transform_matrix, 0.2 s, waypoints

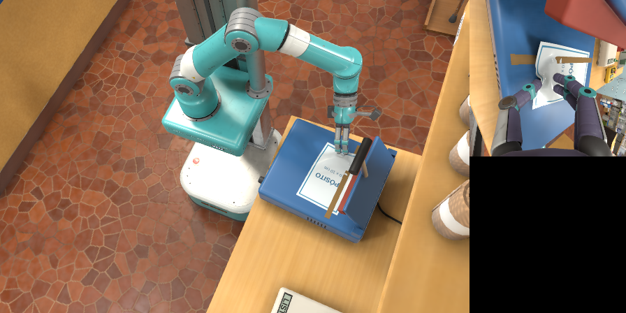R 113 499 102, 60 25 -76, 79 -1 61, 16, tips 0 -16 122, 10 14 123, -10 14 123. Camera 599 529 1107, -32 -27 -91, -40 91 -13
matrix: -0.146 0.790 0.595 0.113 0.967 -0.012 0.253 0.499 0.207 0.613 -0.763 0.102; gripper: 0.016; thumb: 0.000 -0.016 0.122; index: 0.010 0.014 0.123; middle: -0.010 0.014 0.123

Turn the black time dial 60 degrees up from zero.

matrix: -0.145 0.792 0.593 0.101 0.968 -0.011 0.252 0.493 0.207 0.611 -0.765 0.108; gripper: 0.018; thumb: 0.000 -0.018 0.122; index: 0.010 0.017 0.123; middle: -0.010 0.017 0.123
